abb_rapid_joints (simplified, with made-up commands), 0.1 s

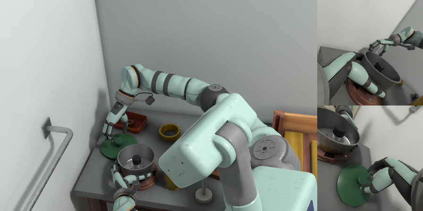R joints 81 60 -59 47 -87 90 80, 658 -339 58, 0 0 -100, 32 95 0, 40, tips 12 13 104, 18 66 105, 3 65 105. L joints 62 7 -57 77 2 -20 135, 530 -246 48, -8 -98 -17, -100 8 0, 81, tips 12 12 102, 18 -99 98, 3 -97 101. Torso joints 144. Base. Camera -81 553 1072, 42 -66 -62, -86 -50 -5
T_ROB_R: MoveAbsJ [81.5,60.3,-59.0,46.6,-86.7,89.9,79.8], v10, fine, tool0;
T_ROB_R: g_MoveTo 39.9;
T_ROB_R: Set_thumb [12.2,13.0,104.5];
T_ROB_R: Set_index [17.9,65.7,105.3];
T_ROB_R: Set_middle [3.2,65.4,105.4];
T_ROB_L: MoveAbsJ [62.2,7.0,-57.0,77.3,2.5,-20.5,134.6], v10, fine, tool0;
T_ROB_L: g_MoveTo 80.6;
T_ROB_L: Set_thumb [12.1,12.3,102.4];
T_ROB_L: Set_index [17.8,-99.4,97.7];
T_ROB_L: Set_middle [3.1,-97.4,101.2];
Set_torso [144.4];
Set_base [0.0,0.0,0.0];

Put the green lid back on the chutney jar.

T_ROB_R: MoveAbsJ [80.1,58.6,-59.0,44.4,-86.3,88.5,78.4], v150, fine, tool0;
T_ROB_R: g_MoveTo 37.4;
T_ROB_R: Set_thumb [12.8,15.5,104.4];
T_ROB_R: Set_index [17.9,63.1,105.3];
T_ROB_R: Set_middle [3.2,62.8,105.4];
T_ROB_L: MoveAbsJ [62.3,7.0,-57.0,77.3,2.5,-20.5,134.7], v10, fine, tool0;
T_ROB_L: Set_thumb [13.8,7.8,104.0];
T_ROB_L: Set_index [17.5,-97.0,99.4];
T_ROB_L: Set_middle [3.4,-94.4,101.7];
